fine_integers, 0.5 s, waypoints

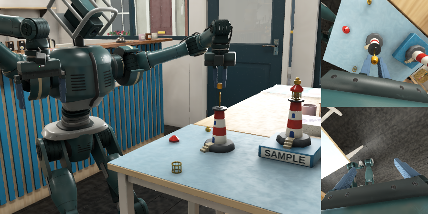R 411 -298 274, 0 0 -100, 0 -100 0, 110. L 501 343 254, 0 0 -100, 79 61 0, 20. Base. Camera 1436 -620 497, -78 57 -24, 59 80 -3
41093,-29795,27447,-31415,0,-2,11000,50065,34324,25375,-13926,-28153,-12,1981,0,0,0

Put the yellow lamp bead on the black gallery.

41096,-29796,27463,-31411,4,-9,11000,50073,34280,23506,-13939,-28155,-5,0,-11,1,-1
